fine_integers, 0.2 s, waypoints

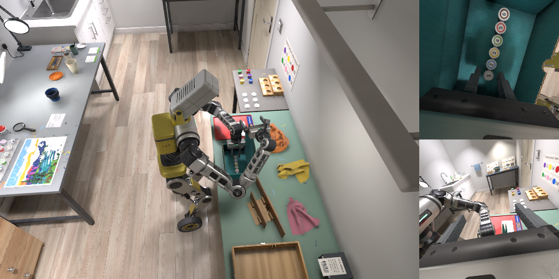R 411 -90 387, -6 98 -19, 100 6 -4, 110. L 352 -73 38, -4 -29 -96, -99 15 0, 36. Base. Camera -22 -977 1458, 13 60 -79, 97 -23 -1
41115,-8999,38734,-13175,-13470,-10426,11000,35166,-7277,3771,18904,-22066,2832,3634,0,0,0

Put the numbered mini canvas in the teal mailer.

41105,-8991,38737,-13175,-13472,-10426,11000,35331,-6087,8034,18893,-22079,2814,3634,-26,-1,4
